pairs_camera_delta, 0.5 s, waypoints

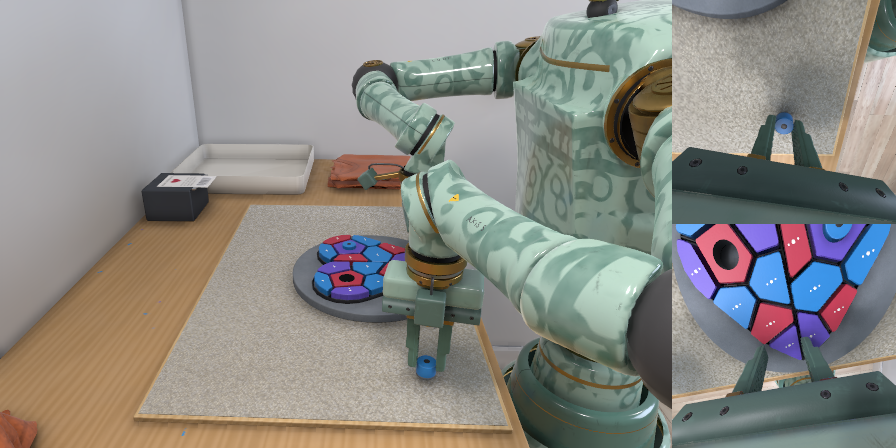R 133 57 823, 1 91 41, 5 -41 91, 46. L 114 166 620, 1 91 42, 97 10 -24, 23. Base. Camera 454, -1 -91 -41

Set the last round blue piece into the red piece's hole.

R: position x=+1 y=-44 z=+15 | L: position x=-29 y=-69 z=+35 rotation rx=+0.0 ry=+0.0 rz=+0.1 grip=-23 | base forward=+0 left=+0 turn_left=+0.0
